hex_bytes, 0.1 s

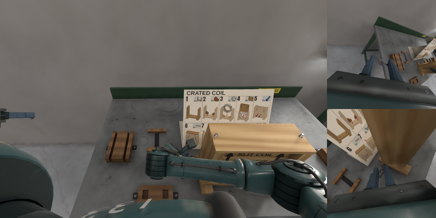R 95 523 287, 53 70 47, 66 1 -75, 16. L -537 427 417, 53 60 60, 85 -37 -38, 37. Base. Head 19 43. Camera 677, 0 69 73, 100 0 0

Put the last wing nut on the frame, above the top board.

8D480B742800800800FFF7E38EF8CE72E8117C4C00800800800800800
